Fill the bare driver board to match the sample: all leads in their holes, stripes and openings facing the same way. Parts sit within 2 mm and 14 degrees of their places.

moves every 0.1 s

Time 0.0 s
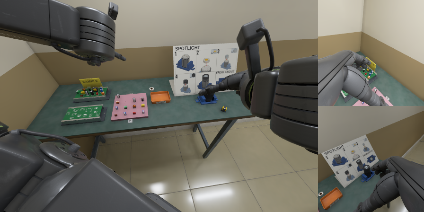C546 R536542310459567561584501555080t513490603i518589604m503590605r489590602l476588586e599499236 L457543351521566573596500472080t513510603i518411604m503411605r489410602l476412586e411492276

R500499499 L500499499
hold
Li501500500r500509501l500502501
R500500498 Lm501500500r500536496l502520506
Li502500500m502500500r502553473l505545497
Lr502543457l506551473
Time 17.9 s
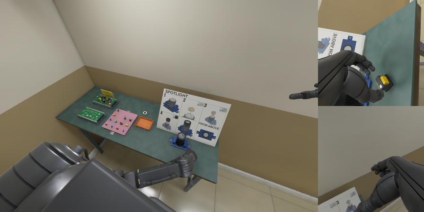C546 R588543305472568568593501537080t513490603i518589604m503590605r489590602l476588586e619520204 L541677314482594531413500450041t513487604i520434605m505434605r492466556l482467551e456628272

L499511500t500497500i500503500m500503500
L499511500t500495500i500505500m500505500
L499509500t500495500i500505500m500505500
Lt500496500i500505500m500505500
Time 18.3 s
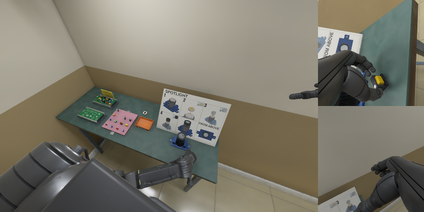C546 R588543305472568568593501537080t513490603i518589604m503590605r489590602l476588586e619520204 L541681314482594531413500450032t513483604i520438605m505438605r492466556l482467551e456628271

Lt500496500i500505500m500505500
Li500505500m500505500
Lt500496500i500505500m500505500
Lt500501500i500505500m500501500
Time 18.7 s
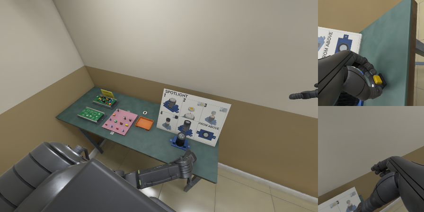C546 R588543305472568568593501537080t513490603i518589604m503590605r489590602l476588586e619520204 L541681314482594531413500450025t513481605i520444605m505443606r492466556l482467551e456628271

Li500505500
Lt500494499i500501500m500503499l500500499
Lt500488498i499502499m500506498r500500498l500500498
L499498500t500492499i499501499m500504499l501500498
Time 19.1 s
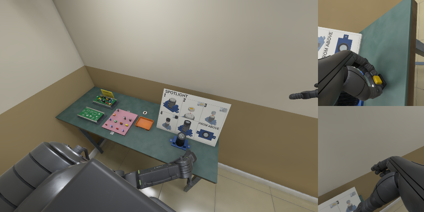C546 R588543305472568568593502537080t513490603i518589604m503590605r489590602l476588586e619520204 L541681314482594531413500450022t513480605i520446605m505444605r492466555l482467550e456628271

L499494499i499503499r500500497l501500498
L498485500t500492498m500505498l501500498
L496474501500501499500t500491498i500504499m500506498r500500498l500500498
L488465505500505499500t500490498i500505499m500507498r500500498l500500498
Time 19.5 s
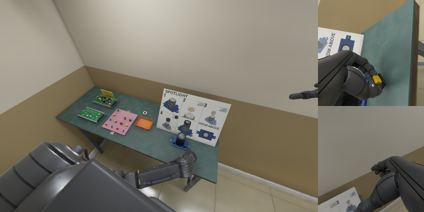C546 R587543305472568568593502537080t513490603i518589604m503590605r489590602l476588586e619520204 L541677314483594531413500451022t513480604i519446605m505444605r492466552l482467547e455628272

L476459511500513500500r500500498l500500498
L459461520500522500500t500488497i499505498m500508497r500500498
L441467529500532500500t500486497i499505498r500500498l500499498
L428476535500540500500i499505498m499508497r500500498
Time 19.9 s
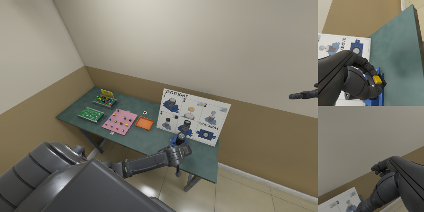C546 R587543305472567568593502537080t513490603i518589604m503590605r489590602l476588586e618520204 L533666318488594533406500465021t513480605i520447605m506444605r492466550l482467545e439624282

L420486537500546500500r500499498
L421492537499545499500t501486496l500499499
L426496536499540499500
L433497535499534499500
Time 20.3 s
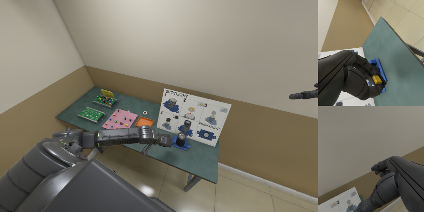C546 R588543305472568568593501537080t513490603i518589604m503590605r489590602l476588586e619520203 L510662329506594535401500516021t513480605i519447605m505444605r492465548l482465543e413598303

L436499535499531499500r500499499
L437499535500531499500
L441500533500531498500
L451503527500527498500
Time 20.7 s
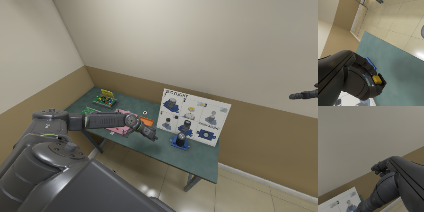C546 R588543305472568568593501537080t513490603i518589604m503590605r489590602l476588586e619520203 L486662341520594529416501555021t513479604i519447605m505444605r492464547l482465543e405583308

L464507519499520498500
L479509511499512499500
L490508505
L497505501
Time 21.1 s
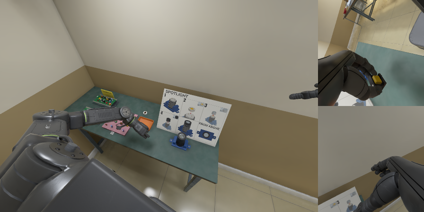C546 R588543305472568568593501537080t513490603i518589604m503590605r489590602l476588586e619520203 L478664345527593524428503569021t513479604i519447605m505444605r492464547l482465543e407585308

hold
Lt499486497r499499500
hold
hold
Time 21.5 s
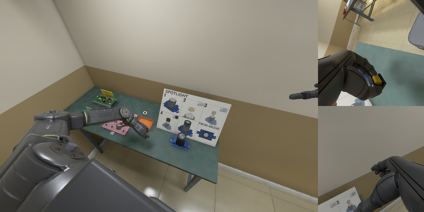C546 R588543305472568568593501537080t513490603i518589604m503590605r489590602l476588586e619520203 L477665346526593524428503569021t513480605i519447605m505444605r491464547l482465543e407585308

hold
hold
hold
L501499499
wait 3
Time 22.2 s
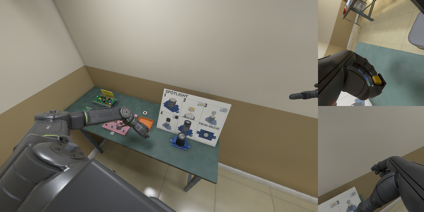C546 R588543305472568568593501537080t513490603i518589604m503590605r489590602l476588586e619520203 L477665346526593524428503569021t512480605i519447605m505444605r491464547l482465543e407585308

hold
B502503502
B505511506
B510521512
B515531518
